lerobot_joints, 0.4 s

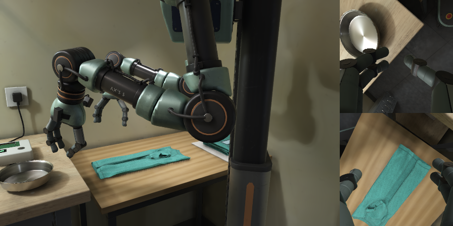R joints -3 -9 113 5 -108 12, 403 -147 234, 5 24 -97, 98 -19 0, 108, tips 0 -63 145, 12 62 147, -12 62 147. L joints -20 10 132 17 -93 -3, 368 222 261, 31 -17 -94, -92 18 -34, 22, tips 0 20 145, 12 -19 147, -12 -19 146. Torso joints 909. Base. Camera -28 805 520, 19 -95 -24, -98 -20 1
{"right_j1.pos": -2.8, "right_j2.pos": -8.8, "right_j3.pos": 113.1, "right_j4.pos": 5.3, "right_j5.pos": -107.6, "right_j6.pos": 12.2, "right_grip.pos": 86, "right_thumb_x.pos": 0.0, "right_thumb_y.pos": -63.2, "right_thumb_z.pos": 145.3, "right_index_x.pos": 11.5, "right_index_y.pos": 62.0, "right_index_z.pos": 146.8, "right_middle_x.pos": -11.5, "right_middle_y.pos": 61.8, "right_middle_z.pos": 146.6, "left_j1.pos": -19.6, "left_j2.pos": 9.9, "left_j3.pos": 132.0, "left_j4.pos": 17.4, "left_j5.pos": -92.5, "left_j6.pos": -3.5, "left_grip.pos": 18, "left_thumb_x.pos": 0.0, "left_thumb_y.pos": 20.5, "left_thumb_z.pos": 145.3, "left_index_x.pos": 11.5, "left_index_y.pos": -19.3, "left_index_z.pos": 146.5, "left_middle_x.pos": -11.5, "left_middle_y.pos": -18.8, "left_middle_z.pos": 146.4, "t1.pos": 909.4, "forward.pos": 0.0, "left.pos": 0.0, "turn_left.pos": 0.0}

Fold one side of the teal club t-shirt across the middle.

{"right_j1.pos": -2.8, "right_j2.pos": -8.7, "right_j3.pos": 113.1, "right_j4.pos": 5.4, "right_j5.pos": -107.6, "right_j6.pos": 12.3, "right_grip.pos": 86, "right_thumb_x.pos": 0.0, "right_thumb_y.pos": -63.5, "right_thumb_z.pos": 145.2, "right_index_x.pos": 11.5, "right_index_y.pos": 62.3, "right_index_z.pos": 146.8, "right_middle_x.pos": -11.5, "right_middle_y.pos": 62.3, "right_middle_z.pos": 146.5, "left_j1.pos": -19.5, "left_j2.pos": 9.8, "left_j3.pos": 131.9, "left_j4.pos": 17.3, "left_j5.pos": -92.6, "left_j6.pos": -3.5, "left_grip.pos": 18, "left_thumb_x.pos": 0.0, "left_thumb_y.pos": 20.8, "left_thumb_z.pos": 145.5, "left_index_x.pos": 11.5, "left_index_y.pos": -19.9, "left_index_z.pos": 146.7, "left_middle_x.pos": -11.5, "left_middle_y.pos": -18.9, "left_middle_z.pos": 146.4, "t1.pos": 909.4, "forward.pos": 0.0, "left.pos": 0.0, "turn_left.pos": 1.7}
